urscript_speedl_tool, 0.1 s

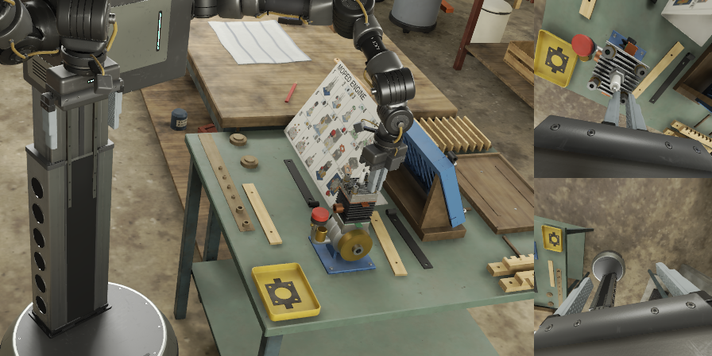R -209 696 1076, 0 100 0, -71 0 -70, 110. L 430 1041 1523, 0 100 0, 82 0 57, 12. Base. Camera 2086, 9 57 82, 99 -15 0

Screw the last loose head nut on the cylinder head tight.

speedl(in_tool([0.000, 0.000, 0.000, 0.00, 0.00, 0.00]), a=5) # right
rq_move(0) # right
speedl(in_tool([-0.001, 0.000, 0.003, 0.01, 0.00, 2.16]), a=5) # left
rq_move(255) # left
set_base([0.000, 0.000, 0.00])
